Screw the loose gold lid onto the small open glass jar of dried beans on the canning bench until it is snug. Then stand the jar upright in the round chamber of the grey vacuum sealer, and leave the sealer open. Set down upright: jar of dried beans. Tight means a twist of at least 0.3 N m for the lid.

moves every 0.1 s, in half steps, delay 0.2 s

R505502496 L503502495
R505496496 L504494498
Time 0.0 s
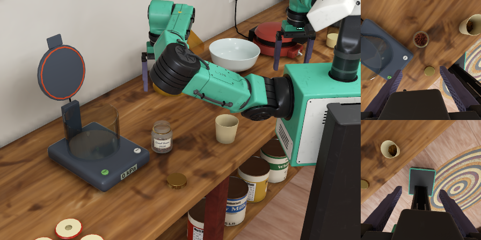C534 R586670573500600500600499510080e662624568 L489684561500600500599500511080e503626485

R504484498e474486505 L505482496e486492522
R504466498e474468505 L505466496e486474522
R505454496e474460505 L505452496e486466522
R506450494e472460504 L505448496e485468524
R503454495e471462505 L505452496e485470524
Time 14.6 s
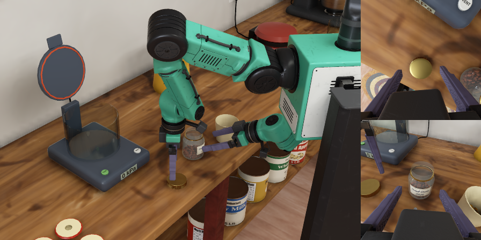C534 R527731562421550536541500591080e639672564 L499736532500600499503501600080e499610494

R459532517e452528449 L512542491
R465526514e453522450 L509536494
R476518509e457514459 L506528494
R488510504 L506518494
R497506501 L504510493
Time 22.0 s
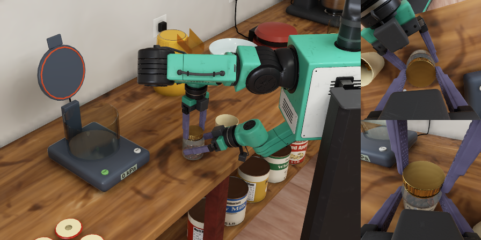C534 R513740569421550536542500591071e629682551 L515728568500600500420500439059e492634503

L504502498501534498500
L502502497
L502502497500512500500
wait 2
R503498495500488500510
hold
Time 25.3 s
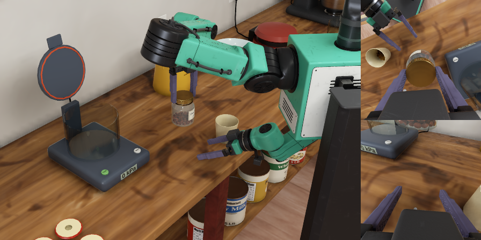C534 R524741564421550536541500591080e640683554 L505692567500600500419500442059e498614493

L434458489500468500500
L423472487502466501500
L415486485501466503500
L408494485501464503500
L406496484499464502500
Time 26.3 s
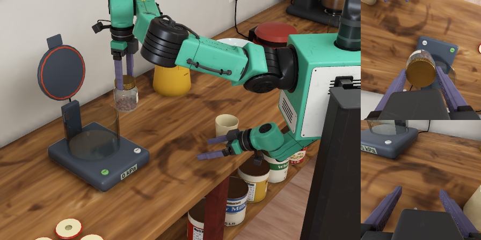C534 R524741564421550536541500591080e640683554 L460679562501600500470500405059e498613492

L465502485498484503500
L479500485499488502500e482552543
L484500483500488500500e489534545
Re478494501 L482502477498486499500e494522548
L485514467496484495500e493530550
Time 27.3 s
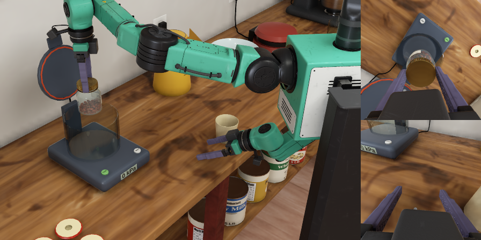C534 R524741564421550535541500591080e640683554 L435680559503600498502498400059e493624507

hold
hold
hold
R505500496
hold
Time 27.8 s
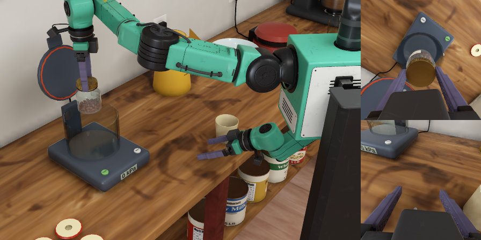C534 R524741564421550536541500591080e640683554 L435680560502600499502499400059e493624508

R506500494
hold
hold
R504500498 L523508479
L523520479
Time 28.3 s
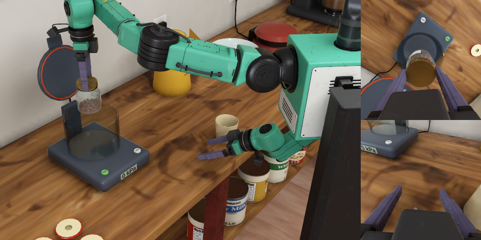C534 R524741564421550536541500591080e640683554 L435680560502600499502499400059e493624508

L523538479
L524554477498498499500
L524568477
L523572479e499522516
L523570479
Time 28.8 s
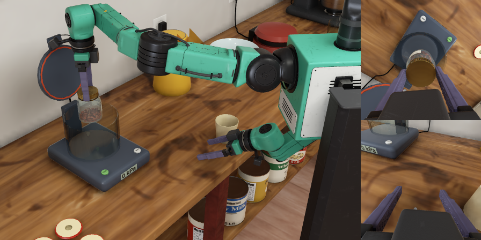C534 R524740564421550536541500591080e640683554 L435690560503600498502498400059e493627508

L524568477
L523556479502500501500
L523542482
L523526482
L522512480
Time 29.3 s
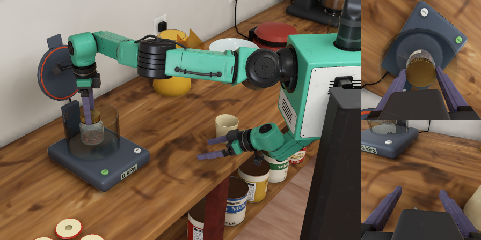C534 R524741564421550536541500591080e640683554 L435710560503600498502498400059e492632510

L522502480
L522498480
hold
hold
hold
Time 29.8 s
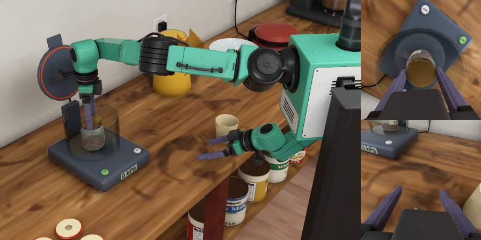C534 R524740563421550536541500591080e640683554 L435713560501600499502499400059e493632512

hold
L520500479500500500521
hold
hold
hold
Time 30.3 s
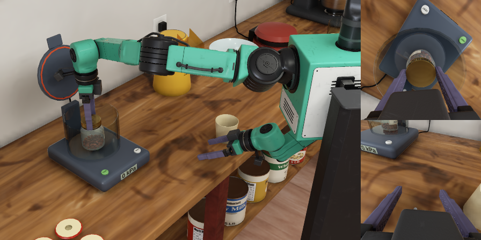C534 R524740564421550536541500591080e640683554 L435713560502600499502499400059e493632512

hold
L524480480
L524474480
L523464479
L521454478
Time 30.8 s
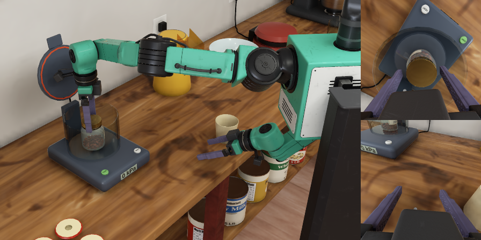C534 R524740564421550536541500591080e640683554 L435714560502600499502499400080e493632512

L528442475498500499500
L537438471
L544444471500502500500
L547454473501502503500
L547462477e505534496
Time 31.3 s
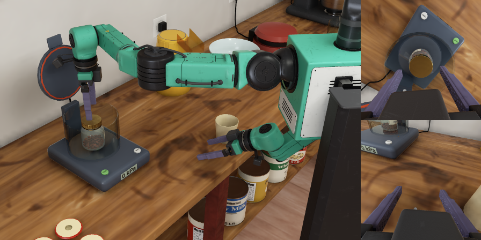C534 R524741564421550535541500591080e640683554 L437701560502600499502499400080e492636506

L548462483500504500500
L553456483
L556458478498504499500
L553464479e497484489
L546474484e493466484
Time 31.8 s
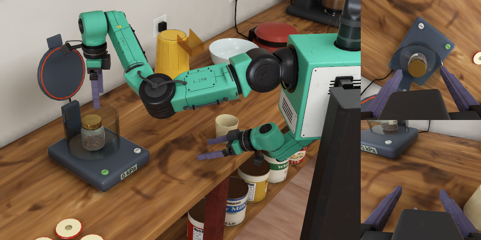C534 R524741564421550535541500591080e640683554 L445689555500600501503501400080e495653501

L535484489499502497500e490460489
L525492494e492466497
hold
L508500498498502499500
hold
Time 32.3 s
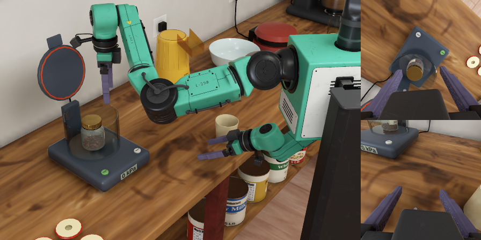C534 R524740564421550536541500591080e640683554 L452683552500600501502501400080e495653495

hold
hold
hold
hold
hold
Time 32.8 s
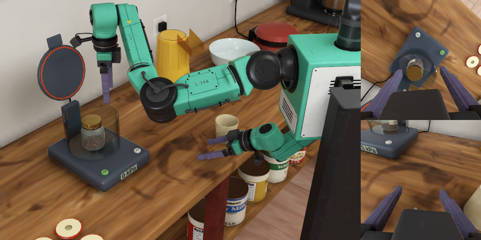C534 R524740564421550536541500591080e640683554 L451683552500600500502500400080e495652495

hold
hold
hold
hold
hold
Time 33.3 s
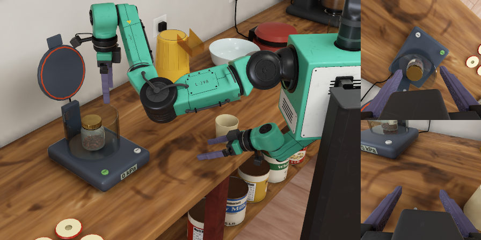C534 R524741564421550536541500591080e640683554 L451683552500600500502500400080e495652495

done
